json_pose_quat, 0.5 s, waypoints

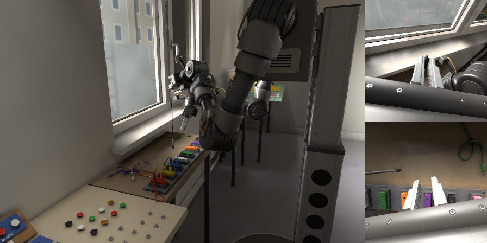R 507 -126 848, 30 9 -95, 26 -96 -1, 22. L 513 -31 1074, 77 -49 -41, -54 -84 -1, 8. Base. Camera -12 1018 1235, 40 -87 -27, -91 -41 -2
{"right": {"position": [0.507, -0.126, 0.848], "rotation": [0.026, -0.979, -0.130, -0.156], "gripper": 0.022}, "left": {"position": [0.513, -0.031, 1.074], "rotation": [0.152, 0.804, -0.238, 0.524], "gripper": 0.008}, "base": [0.000, 0.000, 0.000]}

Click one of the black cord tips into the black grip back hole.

{"right": {"position": [0.508, -0.126, 0.848]}, "left": {"position": [0.534, 0.015, 1.021], "rotation": [0.102, 0.862, -0.207, 0.452], "gripper": 0.000}}
